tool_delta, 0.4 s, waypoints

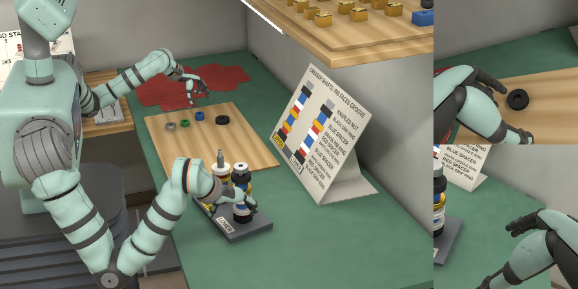R -12 798 1094, -5 94 34, 99 0 14, 81, tips 13 -10 103, 18 89 104, 3 90 105. L -109 834 1826, 27 92 -27, -70 0 -71, 42, tips 13 -2 105, 13 -77 106, 5 -36 62. Base. Camera 1765, -3 49 87, 100 6 0

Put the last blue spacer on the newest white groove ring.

R500500500t500500500 L412447529505499491499t500500500i500500500m500499499 B500500500
